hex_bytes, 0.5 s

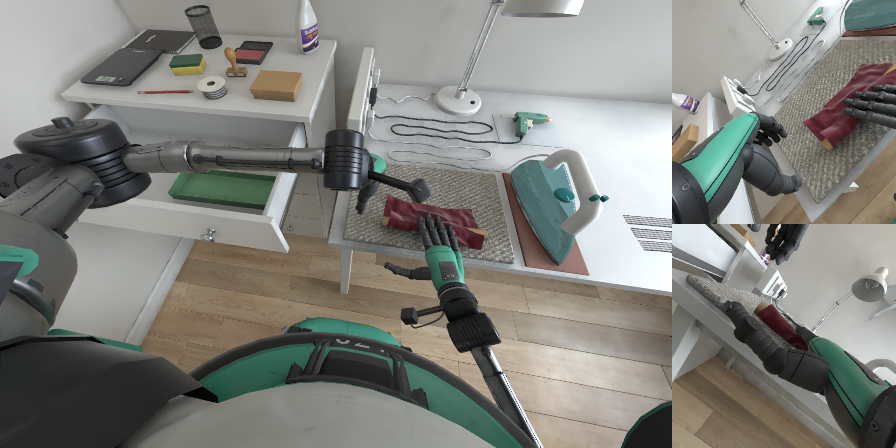R 210 554 212, 0 87 49, -1 -49 87, 95, tips 118 39 42, 26 145 96, 4 154 102, -17 145 98, -40 124 84. L 61 404 297, -1 100 1, -43 1 -90, 63, tips 15 -8 124, 21 -85 125, 4 -86 125, -13 -86 122, -28 -88 109. Base. Camera 533, -2 87 49, 100 2 0

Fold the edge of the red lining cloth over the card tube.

7E886983E80080080008C80080080080080080080080080080080080080080080080080080080080080058F800800800800800800800800800800800800800800800800800800
